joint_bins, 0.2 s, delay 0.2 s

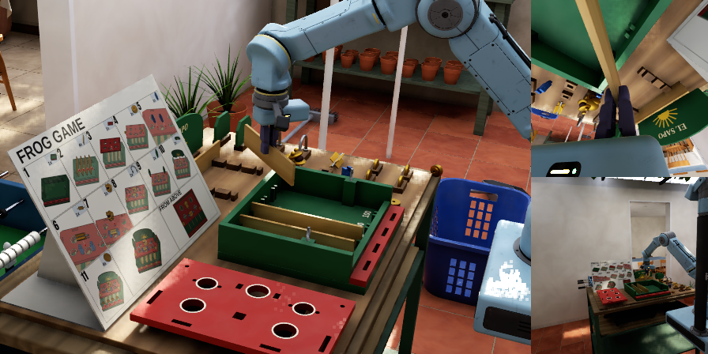R joints -22 39 -19 83 -7 71 24, 629 102 140, 1 0 -100, 68 73 0, 5. Torso joints 532. Camera 147 1438 730, 31 -85 -42, -93 -36 5

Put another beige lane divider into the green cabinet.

122 111 140 156 122 114 102 0 128
